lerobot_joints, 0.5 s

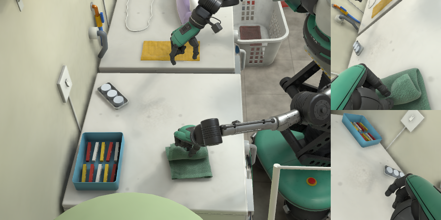R joints 86 30 -54 97 48 -98 50, 599 -96 157, 0 0 -100, 100 0 0, 41, tips 15 8 124, 15 85 125, 6 43 74, -10 40 66, -22 39 60. L joints 87 19 -32 34 72 -89 -83, 699 219 58, 17 4 -98, -10 99 2, 0, tips 14 -39 125, 16 -56 127, 7 -45 63, -10 -43 56, -22 -42 51. Torso joints 187. Camera 965 990 1166, -17 -65 -74, -95 32 -7
{"right_j1.pos": 86.1, "right_j2.pos": 30.3, "right_j3.pos": -53.7, "right_j4.pos": 97.5, "right_j5.pos": 47.7, "right_j6.pos": -97.5, "right_j7.pos": 49.9, "right_grip.pos": 42, "right_thumb_x.pos": 15.4, "right_thumb_y.pos": 8.1, "right_thumb_z.pos": 124.1, "right_index_x.pos": 15.3, "right_index_y.pos": 84.5, "right_index_z.pos": 125.0, "right_middle_x.pos": 6.2, "right_middle_y.pos": 43.1, "right_middle_z.pos": 74.0, "right_ring_x.pos": -9.8, "right_ring_y.pos": 40.0, "right_ring_z.pos": 66.1, "right_little_x.pos": -21.6, "right_little_y.pos": 38.8, "right_little_z.pos": 59.6, "left_j1.pos": 86.5, "left_j2.pos": 19.1, "left_j3.pos": -32.3, "left_j4.pos": 34.0, "left_j5.pos": 71.6, "left_j6.pos": -89.1, "left_j7.pos": -83.2, "left_grip.pos": 0, "left_thumb_x.pos": 13.9, "left_thumb_y.pos": -38.7, "left_thumb_z.pos": 125.0, "left_index_x.pos": 16.2, "left_index_y.pos": -55.8, "left_index_z.pos": 126.7, "left_middle_x.pos": 6.7, "left_middle_y.pos": -45.0, "left_middle_z.pos": 63.1, "left_ring_x.pos": -10.4, "left_ring_y.pos": -43.2, "left_ring_z.pos": 55.6, "left_little_x.pos": -21.8, "left_little_y.pos": -41.7, "left_little_z.pos": 51.0, "t1.pos": 187.1}

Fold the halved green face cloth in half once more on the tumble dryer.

{"right_j1.pos": 86.1, "right_j2.pos": 30.3, "right_j3.pos": -53.7, "right_j4.pos": 97.5, "right_j5.pos": 47.6, "right_j6.pos": -97.5, "right_j7.pos": 49.9, "right_grip.pos": 42, "right_thumb_x.pos": 15.4, "right_thumb_y.pos": 8.2, "right_thumb_z.pos": 124.1, "right_index_x.pos": 15.4, "right_index_y.pos": 84.7, "right_index_z.pos": 125.0, "right_middle_x.pos": 6.2, "right_middle_y.pos": 43.2, "right_middle_z.pos": 74.2, "right_ring_x.pos": -9.9, "right_ring_y.pos": 40.0, "right_ring_z.pos": 66.0, "right_little_x.pos": -21.4, "right_little_y.pos": 38.7, "right_little_z.pos": 59.5, "left_j1.pos": 86.0, "left_j2.pos": 19.4, "left_j3.pos": -32.3, "left_j4.pos": 32.7, "left_j5.pos": 71.1, "left_j6.pos": -88.0, "left_j7.pos": -84.9, "left_grip.pos": 0, "left_thumb_x.pos": 20.3, "left_thumb_y.pos": -76.6, "left_thumb_z.pos": 104.1, "left_index_x.pos": 24.5, "left_index_y.pos": -15.6, "left_index_z.pos": 103.2, "left_middle_x.pos": 6.7, "left_middle_y.pos": -45.1, "left_middle_z.pos": 63.1, "left_ring_x.pos": -10.6, "left_ring_y.pos": -43.6, "left_ring_z.pos": 55.3, "left_little_x.pos": -21.3, "left_little_y.pos": -41.4, "left_little_z.pos": 51.3, "t1.pos": 187.1}
